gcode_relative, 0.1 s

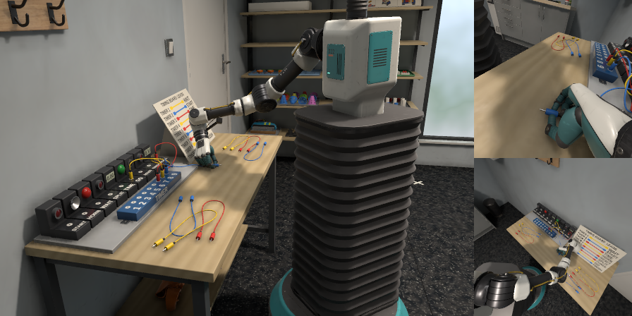R 338 -439 716, -34 26 -91, 60 80 0, 1, tips 18 34 106, 19 57 108, 6 43 66, -10 40 58, -21 40 53. Base. Camera 899 977 1307, -40 -85 -34, -90 43 -3

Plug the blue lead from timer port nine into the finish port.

G91 G1 X0.5 Y-0.5 Z8.1 A0.0 B0.0 C0.0 S0.1
M100 (thumb) 0.1 1.1 -1.0
M100 (index) 1.0 -1.1 -1.0
M100 (middle) 0.0 1.0 0.0
M100 (ring) -0.9 0.7 -0.5
